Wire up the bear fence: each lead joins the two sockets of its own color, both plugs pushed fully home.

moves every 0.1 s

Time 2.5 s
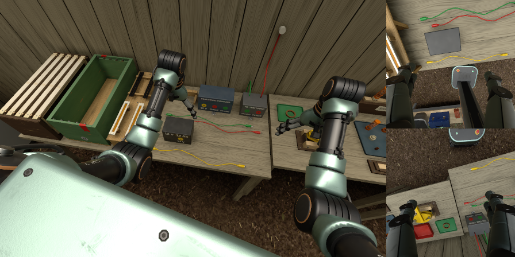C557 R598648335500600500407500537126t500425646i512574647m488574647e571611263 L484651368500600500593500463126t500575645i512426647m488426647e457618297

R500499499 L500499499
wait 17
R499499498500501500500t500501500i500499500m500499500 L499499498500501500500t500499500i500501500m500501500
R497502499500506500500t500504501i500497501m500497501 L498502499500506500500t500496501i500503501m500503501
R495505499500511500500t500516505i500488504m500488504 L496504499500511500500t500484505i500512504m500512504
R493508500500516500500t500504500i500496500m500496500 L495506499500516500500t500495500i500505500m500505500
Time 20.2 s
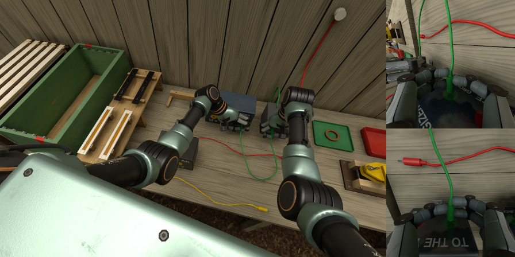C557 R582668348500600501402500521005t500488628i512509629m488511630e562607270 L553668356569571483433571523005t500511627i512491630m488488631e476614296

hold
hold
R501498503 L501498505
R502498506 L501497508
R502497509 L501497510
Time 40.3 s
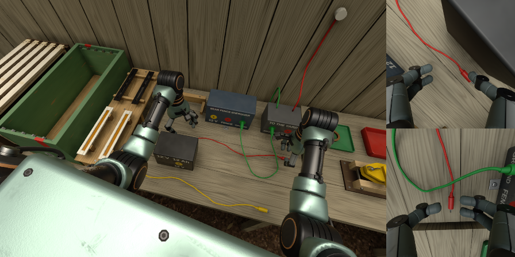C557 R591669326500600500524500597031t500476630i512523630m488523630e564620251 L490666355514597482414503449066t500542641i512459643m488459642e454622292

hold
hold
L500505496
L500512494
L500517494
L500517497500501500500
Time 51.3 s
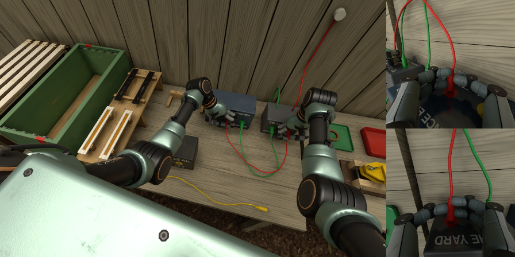C557 R598668346500600500403500524005t500488628i512508630m488511630e573605271 L538667361556582486421558520004t500513630i512494632m488490631e472615298

R503497509
hold
L502498511
R502498508
hold
R502498510 L502498512
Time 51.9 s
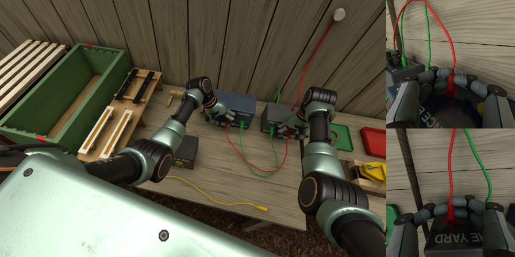C557 R598667347500600500403500524005t500488628i512508630m488511631e574604273 L538667362556582485421558520004t500513630i512494632m488490631e472615299

R503498511 L503498513
hold
hold
R501496503 L500497505
R499495496 L498496497
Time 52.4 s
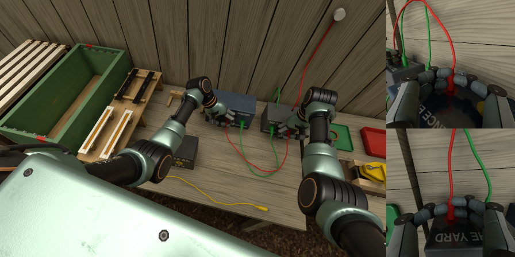C557 R598667346500600501403500524005t500488628i512508629m488511631e573605271 L538667361556582486421558520004t500513630i512494632m488490631e472615298

R499496495t500523482i500480487m500477485 L498496496i500524482m500521485
hold
R500495500 L499497500
R501496504 L500497504
R502496507 L501497507
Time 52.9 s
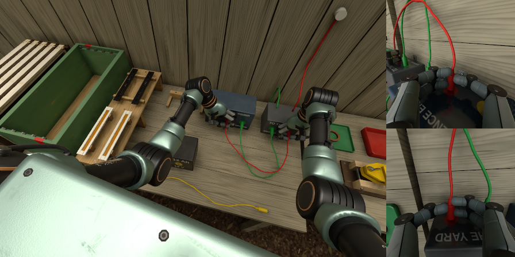C557 R597667345500600500403500524005t500488628i512508630m488511631e572606269 L537666360556582486421557520004t500513630i512494632m488490631e471616296

R502496509 L502497509
R503496510 L502497511
R503496511 L502497512
R503496511502500499500
hold
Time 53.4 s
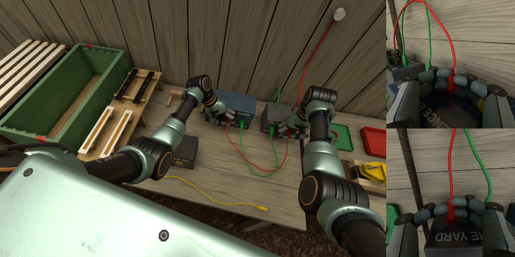C557 R598667347500600499403500524005t500488628i512508630m488511631e574604273 L538666363556582485421558520004t500513630i512494632m488490631e472614300

hold
R502497509 L501498506
R502497506 L501499503
R501498504 L500500501
R501498503 L500500499
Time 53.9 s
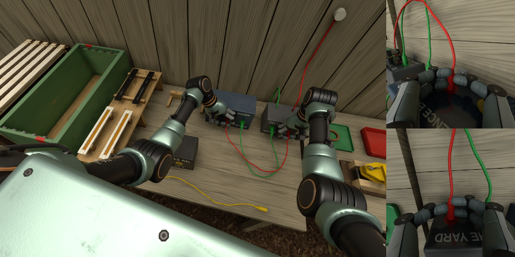C557 R598667346500600500403500524005t500488628i512508630m488511631e573605271 L538666361556582486421558520004t500513630i512494632m488490631e472615298

R500498501 L500500499
R500498499
L500500499
hold
hold
R500498502
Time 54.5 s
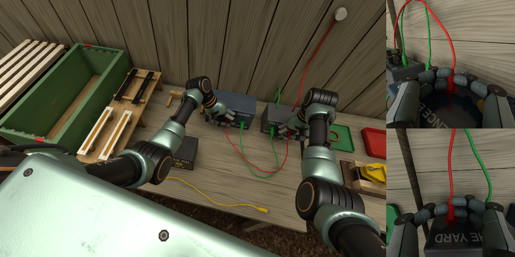C557 R598667344500600501403500524005t500488628i512508630m488511631e572607268 L538666360556582486421558520004t500513630i512494632m488490631e472615296

R501498504
R501498506
R502498508
R503498509
R503497511
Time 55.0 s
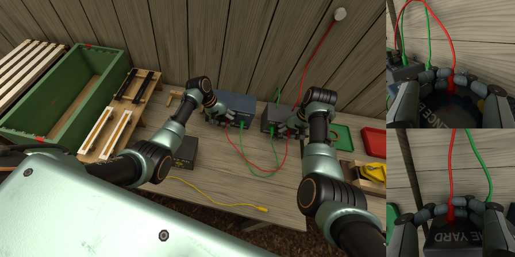C557 R598667346500600500403500524005t500488628i512508630m488511631e573605271 L538666361556582486421558520004t500513630i512494632m488490631e472615297

hold
hold
R501497505
R501497503
R500498500
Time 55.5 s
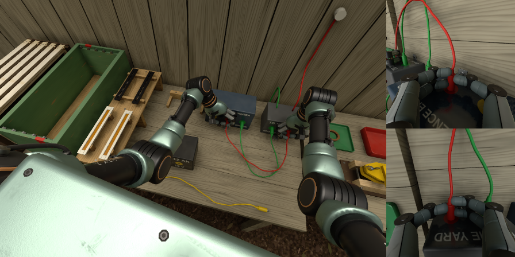C557 R598668346500600500403500524005t500488628i512508630m488511631e573605271 L538666361556582486421558520004t500513630i512494632m488490631e472615297

R499498499
R499498499
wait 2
Rt500521485i500482488m500479487 Lt500477481i500521485m500519487
R499499499t500509493i500494494m500491493 L499499500t500488491i500507493m500507494
Rt500494501i500509499m500506498 Lt500504498i500490498m500492498
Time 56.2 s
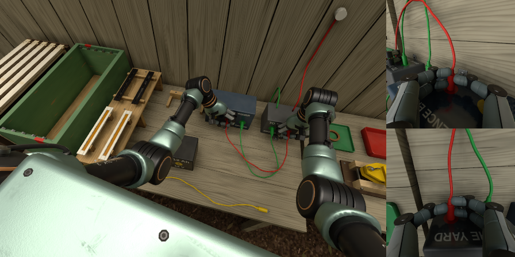C557 R598668345500600501403500524006t500487628i512509630m488512631e572606269 L538667360556582486421558520005t500513630i512493631m488489631e471615296

R500499499t500488501i500515500m500512499 Lt500511500i500483499m500487499
Rt500487502i500516501m500512500 Lt500513501i500482500m500486500
R499497498i500510501 L499497499i500488501m500491501
R499488495500501500500t500497500i500503500m500503500 L495492499t500503500i500496500m500497500
R498479492500503500500 L490487499
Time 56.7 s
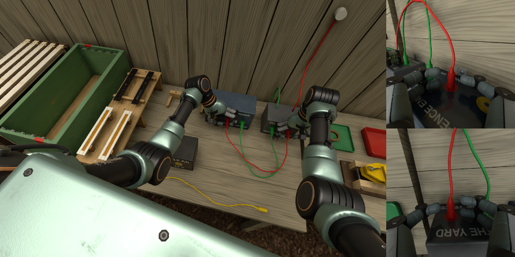C557 R598664344500600501403500525032t500475630i512524630m488524630e572606268 L536665360556582486421558520032t500525630i512476631m488476630e471616296

R496479486500509500500t500501500i500499500 L483483498500496501500i500501500m500501500
R494486480500515500500t500501500 L480482497501492503500
R494493477500519500500 L480485495501489504500
R494498477500520501500 L483489494501488504500
R495500478499519501500 L485493494501488504500
